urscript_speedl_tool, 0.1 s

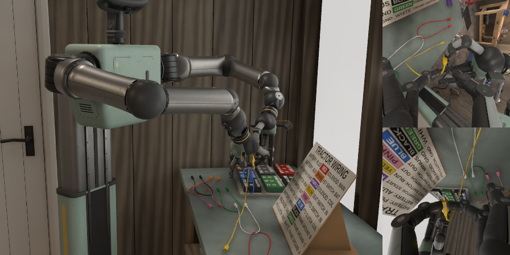R 214 394 1374, 36 77 52, -93 27 25, 5, tips 0 -15 129, 23 79 144, 0 8 131, -23 79 144. L 232 346 1420, -36 64 -68, -36 -77 -53, 20, tips 0 20 145, 23 -101 131, 0 -18 146, -23 -96 135. Base. Camera 606, 0 19 98, 100 -1 0

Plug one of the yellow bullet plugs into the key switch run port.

speedl(in_tool([0.001, -0.005, -0.007, 0.02, -0.05, 0.02]), a=5) # right
rq_move(255) # right
set_thumb([0.000, 0.000, 0.000]) # right
set_index([0.000, 0.015, -0.006]) # right
set_middle([0.000, 0.000, 0.000]) # right
set_ring([0.000, 0.000, 0.000]) # right
speedl(in_tool([-0.009, 0.000, 0.015, 0.00, 0.00, 0.00]), a=5) # left
rq_move(214) # left
set_thumb([0.000, 0.000, 0.000]) # left
set_index([0.000, 0.000, 0.000]) # left
set_middle([0.000, 0.000, 0.000]) # left
set_ring([0.000, 0.000, 0.000]) # left
set_base([0.000, 0.000, 0.00])
